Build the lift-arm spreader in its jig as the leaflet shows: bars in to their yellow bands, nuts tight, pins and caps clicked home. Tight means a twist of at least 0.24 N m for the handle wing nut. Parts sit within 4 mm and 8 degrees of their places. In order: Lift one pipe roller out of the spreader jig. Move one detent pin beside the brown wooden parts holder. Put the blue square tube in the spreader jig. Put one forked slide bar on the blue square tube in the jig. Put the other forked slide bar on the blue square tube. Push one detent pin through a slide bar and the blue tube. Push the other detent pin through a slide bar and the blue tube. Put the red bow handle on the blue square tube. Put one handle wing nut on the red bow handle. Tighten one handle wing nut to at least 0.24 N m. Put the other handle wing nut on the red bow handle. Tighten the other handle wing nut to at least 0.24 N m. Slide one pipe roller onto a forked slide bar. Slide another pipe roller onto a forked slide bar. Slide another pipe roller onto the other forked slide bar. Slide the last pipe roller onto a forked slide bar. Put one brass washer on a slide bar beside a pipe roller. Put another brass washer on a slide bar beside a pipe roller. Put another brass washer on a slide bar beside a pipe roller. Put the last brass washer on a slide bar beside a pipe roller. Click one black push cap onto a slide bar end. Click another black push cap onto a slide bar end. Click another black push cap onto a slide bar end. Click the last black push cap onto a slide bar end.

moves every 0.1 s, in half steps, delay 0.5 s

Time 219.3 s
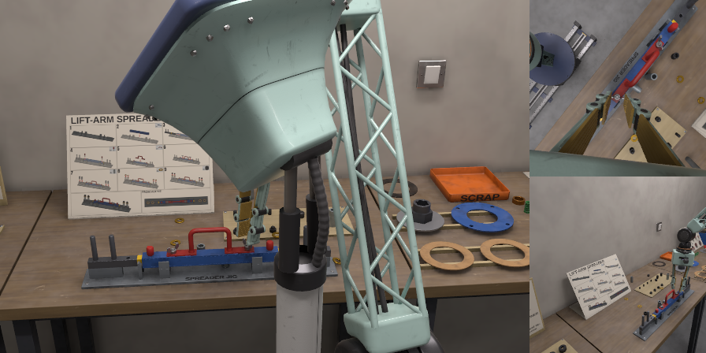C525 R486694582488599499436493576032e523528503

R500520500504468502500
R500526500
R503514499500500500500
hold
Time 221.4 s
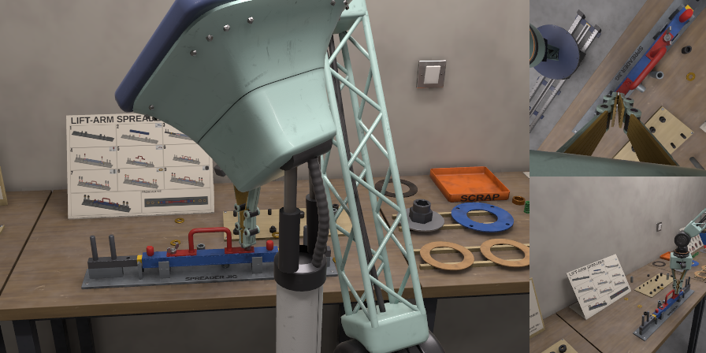C525 R486698582500600500448500586003e517530505

R499498502500584500500
R499498502500582500500
R499498502500582500500
R499498502500584500500
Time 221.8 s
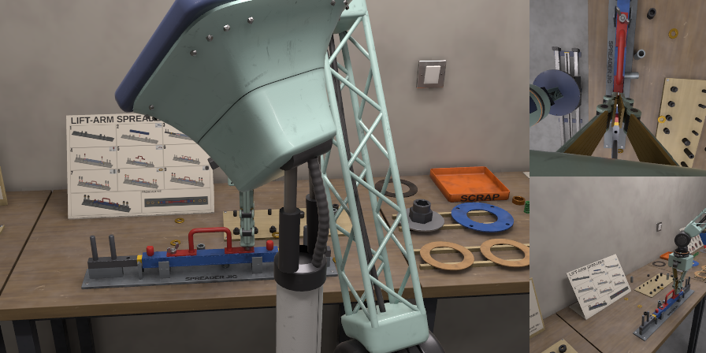C525 R486698582500600500507500600003e517530505

R499498502500584500500
R499498502500582500500
R499498502500582500500
R499498502500584500500
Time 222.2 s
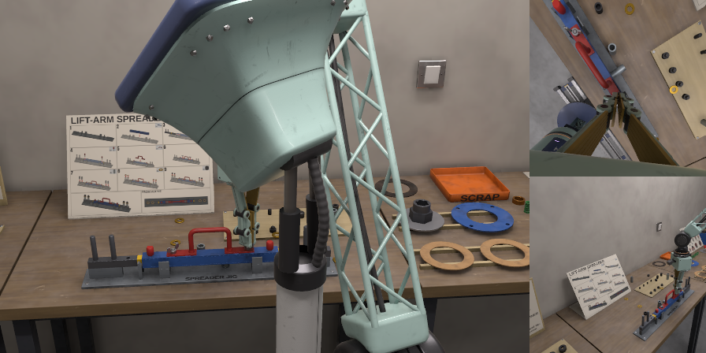C525 R486698582500600500563500577003e517530505

R499498502500584500500
R501498503500582500500
R501498503500582500500
R501498503500584500500
